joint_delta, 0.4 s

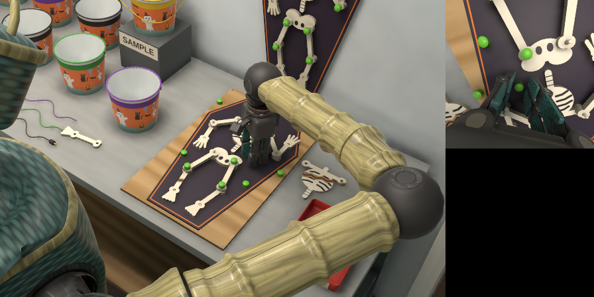R joints 101 24 75 100 98 78 96, 720 40 27, 0 0 -100, 38 92 0, 28. Torso joints 510. Camera -102 -589 1057, 53 48 -70, 70 -71 5

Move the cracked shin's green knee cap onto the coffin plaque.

R519499509514517512512500
